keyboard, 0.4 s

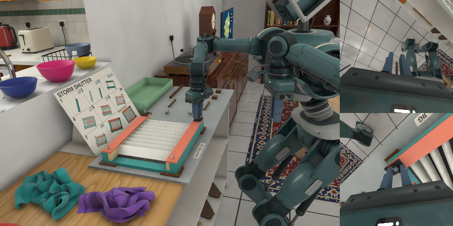R 97 526 1206, 0 100 1, -72 0 -70, 21. L 293 363 799, 0 100 0, -1 0 100, 18. Base. Camera 616, -2 39 92, 100 5 0

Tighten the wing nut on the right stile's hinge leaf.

R> z22
